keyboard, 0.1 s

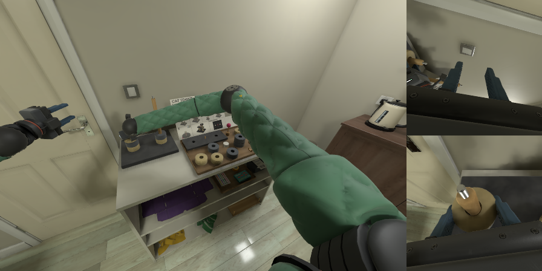R -451 486 687, -50 67 55, 74 0 67, 68. L -563 242 519, 6 0 100, 0 -100 0, 44. Base. Head -22 34. Camera 1462, 0 57 82, 100 -1 0

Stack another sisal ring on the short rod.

R> z18
